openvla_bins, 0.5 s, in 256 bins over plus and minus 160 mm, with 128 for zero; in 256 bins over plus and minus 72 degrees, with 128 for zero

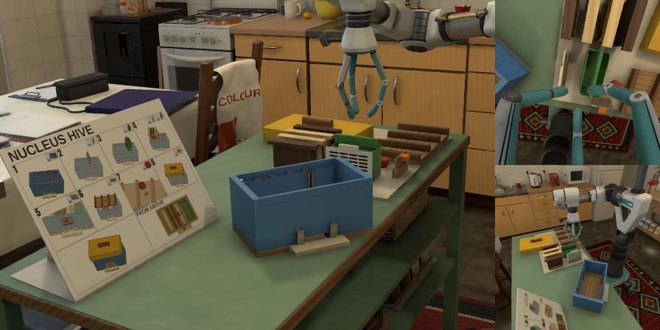R 266 -127 1630, 6 94 33, 78 -25 57, 35, tips 0 -24 200, 21 12 199, -21 12 200. Base. Camera 631, -5 -94 -34

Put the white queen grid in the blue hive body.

114 163 124 127 107 120 52 128 128 128 128 128 128 128 128 128 128 128 128
